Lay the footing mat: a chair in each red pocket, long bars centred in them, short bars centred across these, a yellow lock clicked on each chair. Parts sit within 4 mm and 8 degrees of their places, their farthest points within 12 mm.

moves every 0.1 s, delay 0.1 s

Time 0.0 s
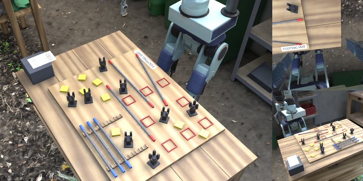C547 R473695559500600500431500572138e552590578

hold
B500502499
B501506497
B501512495
B502519492
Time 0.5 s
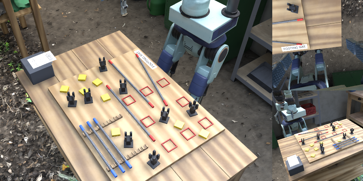C547 R474695558500600499431501573138e552590577

B503524489
B504528487
B504531486
B504534485
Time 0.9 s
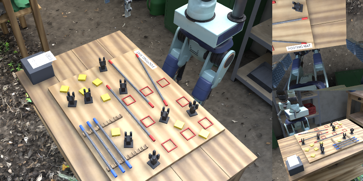C547 R479695553500600499434501575138e558590570

B504535484
B504535485
B504533485
B504532486
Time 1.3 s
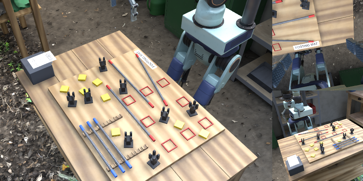C547 R487695545500600499437501578138e566590559

B503528488
B503523489
B502518491
B502513494
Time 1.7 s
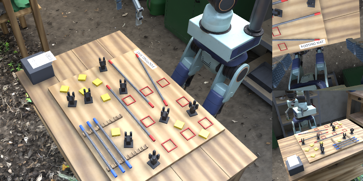C547 R492695539500600500440500580138e572590549

B501507497
hold
hold
R501495499500500500460
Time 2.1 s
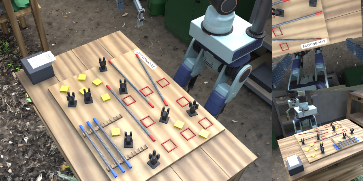C547 R493695538500600500441500581138e574590546

R503492494500500500460
R509496482500502500460
R514504470500505500460
R519511461500508500460
